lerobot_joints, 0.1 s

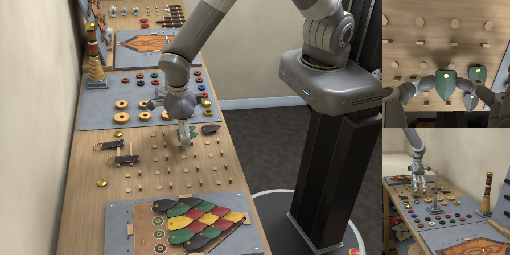R joints -20 41 -31 119 23 40 59, 492 -57 49, -9 -2 -100, -23 -97 4, 34, tips 0 -30 158, 30 116 164, 0 27 160, -30 117 164. Torso joints 829. Base. Camera 864 953 861, -30 -75 -59, -93 36 2
{"j1.pos": -20.4, "j2.pos": 40.8, "j3.pos": -31.0, "j4.pos": 119.0, "j5.pos": 22.8, "j6.pos": 40.2, "j7.pos": 58.8, "grip.pos": 22, "thumb_x.pos": 0.0, "thumb_y.pos": -30.3, "thumb_z.pos": 158.2, "index_x.pos": 30.3, "index_y.pos": 116.3, "index_z.pos": 163.9, "middle_x.pos": 0.0, "middle_y.pos": 26.7, "middle_z.pos": 160.2, "ring_x.pos": -30.3, "ring_y.pos": 116.8, "ring_z.pos": 163.5, "t1.pos": 829.2, "forward.pos": 0.0, "left.pos": 0.0, "turn_left.pos": 0.0}

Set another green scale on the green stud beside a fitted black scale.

{"j1.pos": -26.2, "j2.pos": 42.0, "j3.pos": -32.2, "j4.pos": 115.0, "j5.pos": 20.7, "j6.pos": 44.4, "j7.pos": 64.3, "grip.pos": 20, "thumb_x.pos": 0.0, "thumb_y.pos": -28.6, "thumb_z.pos": 157.7, "index_x.pos": 30.3, "index_y.pos": 116.3, "index_z.pos": 163.7, "middle_x.pos": 0.0, "middle_y.pos": 24.6, "middle_z.pos": 159.4, "ring_x.pos": -30.3, "ring_y.pos": 114.8, "ring_z.pos": 164.3, "t1.pos": 829.0, "forward.pos": -0.1, "left.pos": 0.0, "turn_left.pos": 0.0}
